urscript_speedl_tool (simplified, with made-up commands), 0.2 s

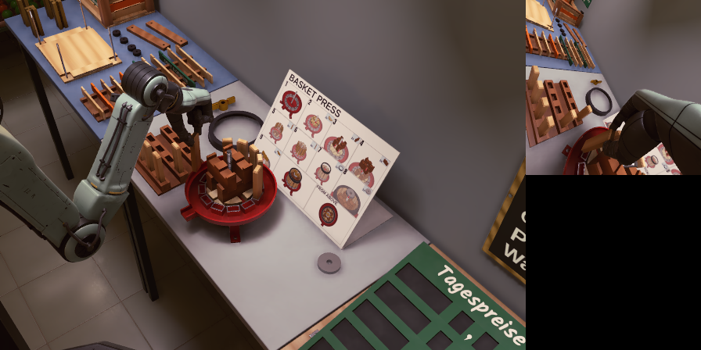R -158 887 992, 15 99 -5, 39 -1 92, 9, tips 20 36 148, 21 75 150, 9 54 77, -14 51 68. Base. Camera 1103, 0 72 70, 100 0 0

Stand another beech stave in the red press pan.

speedl(in_tool([-0.016, -0.012, 0.042, 0.03, -0.01, 0.11]), a=5)
rq_move(255)
set_thumb([0.000, 0.000, 0.000])
set_index([0.000, 0.000, 0.000])
set_middle([0.000, 0.000, 0.000])
set_ring([0.000, 0.000, 0.000])
set_base([0.000, 0.000, 0.00])
